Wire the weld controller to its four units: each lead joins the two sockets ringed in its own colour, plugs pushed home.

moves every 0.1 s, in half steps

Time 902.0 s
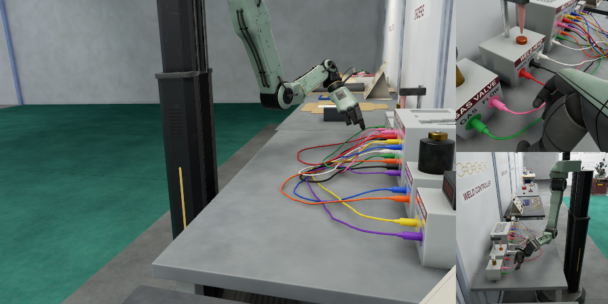C515 R632575619547588510492515402042t517514644i519598644m508553590r487548580e543541586

R430470459496468499500t502500500i500500501
R428466458496466499500
R424464459496464501500
R424462457496464501500t501499500
R424462457494464501500
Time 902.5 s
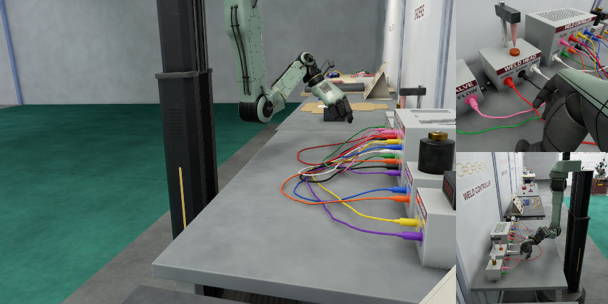C515 R611565608542588522524513404042t519514644i519598645m508553590r487548580e523548566

R426464460494466501500
R431466463494468501500
R444472469496472501500
R461480478498480500500
R480488490498490500500
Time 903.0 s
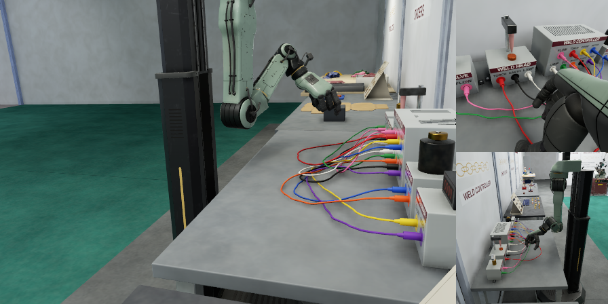C515 R594557599534589529549509414043t520514644i519598645m508553590r487548580e508548550

R493496497
hold
hold
hold
hold
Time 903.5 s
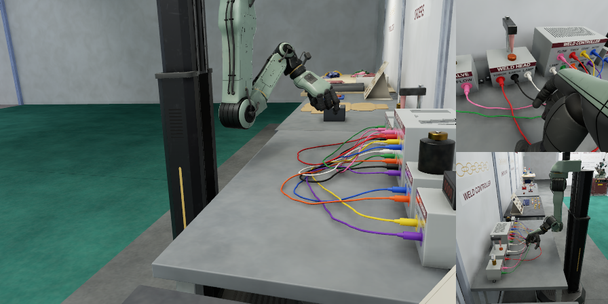C515 R593556599534589529551509414043t520514644i519598645m508553590r487548580e508548549

hold
hold
hold
hold
hold
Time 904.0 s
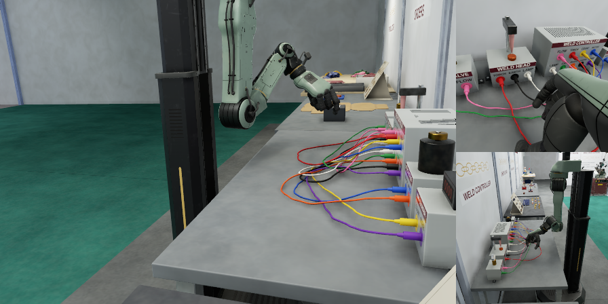C515 R593556599534589529550509414043t520514644i519598645m508553590r487548580e508548549

hold
hold
hold
hold
hold
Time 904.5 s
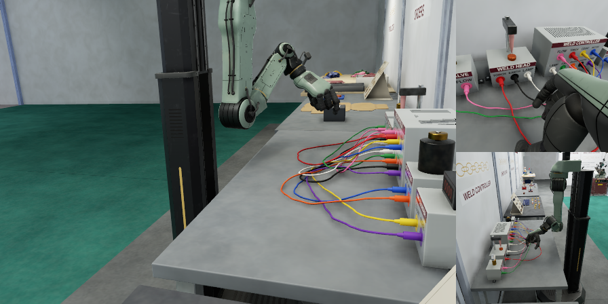C515 R593556599534589529550509414043t520514644i519598645m508553590r487548580e508548549

done
